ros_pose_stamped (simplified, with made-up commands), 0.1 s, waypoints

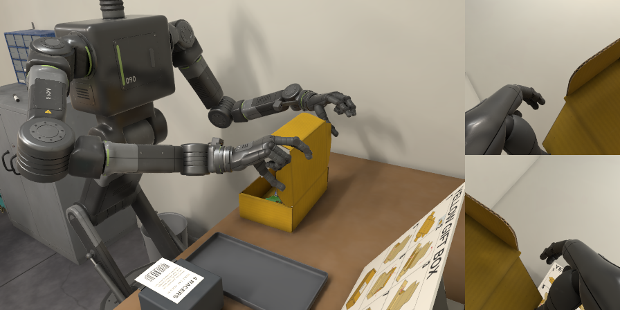R 590 -49 1006, 73 37 -57, 51 26 82, 82, tips 9 -3 123, 23 95 125, 6 94 125, -10 40 66, -21 39 59. L 577 281 1007, 76 -31 -58, -53 23 -82, 81, tips 9 2 123, 24 -94 125, 6 -94 125, -10 -40 67, -21 -39 60. Base. Camera 928 -730 1390, -54 73 -41, 82 58 -5
right_pose: {position: {x: 0.5898, y: -0.0492, z: 1.0063}, orientation: {x: 0.463, y: 0.757, z: 0.392, w: 0.245}}
right_gripper: {position: 0.0825}
right_thumb: {thumb_x: 0.0091, thumb_y: -0.0030, thumb_z: 0.1235}
right_index: {index_x: 0.0234, index_y: 0.0947, index_z: 0.1253}
right_middle: {middle_x: 0.0063, middle_y: 0.0944, middle_z: 0.1252}
right_ring: {ring_x: -0.0097, ring_y: 0.0400, ring_z: 0.0657}
right_little: {little_x: -0.0215, little_y: 0.0394, little_z: 0.0593}
left_pose: {position: {x: 0.5768, y: 0.2809, z: 1.0066}, orientation: {x: -0.490, y: 0.740, z: -0.382, w: 0.258}}
left_gripper: {position: 0.0813}
left_thumb: {thumb_x: 0.0088, thumb_y: 0.0022, thumb_z: 0.1232}
left_index: {index_x: 0.0238, index_y: -0.0943, index_z: 0.1254}
left_middle: {middle_x: 0.0062, middle_y: -0.0940, middle_z: 0.1252}
left_ring: {ring_x: -0.0098, ring_y: -0.0400, ring_z: 0.0666}
left_little: {little_x: -0.0214, little_y: -0.0393, little_z: 0.0597}
base: {forward: 0.0000, left: 0.0000, turn_left: 0.000}

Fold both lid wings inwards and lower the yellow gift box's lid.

right_pose: {position: {x: 0.5652, y: -0.0345, z: 1.0077}, orientation: {x: 0.463, y: 0.756, z: 0.394, w: 0.243}}
right_gripper: {position: 0.0801}
right_thumb: {thumb_x: 0.0175, thumb_y: 0.0000, thumb_z: 0.1244}
right_index: {index_x: 0.0234, index_y: 0.0952, index_z: 0.1251}
right_middle: {middle_x: 0.0064, middle_y: 0.0946, middle_z: 0.1252}
right_ring: {ring_x: -0.0097, ring_y: 0.0400, ring_z: 0.0658}
right_little: {little_x: -0.0210, little_y: 0.0396, little_z: 0.0585}
left_pose: {position: {x: 0.5543, y: 0.2661, z: 1.0082}, orientation: {x: -0.491, y: 0.738, z: -0.384, w: 0.258}}
left_gripper: {position: 0.0793}
left_thumb: {thumb_x: 0.0172, thumb_y: -0.0001, thumb_z: 0.1247}
left_index: {index_x: 0.0239, index_y: -0.0943, index_z: 0.1249}
left_ring: {ring_x: -0.0098, ring_y: -0.0400, ring_z: 0.0667}
left_little: {little_x: -0.0210, little_y: -0.0385, little_z: 0.0600}
base: {forward: 0.0004, left: 0.0000, turn_left: 0.000}
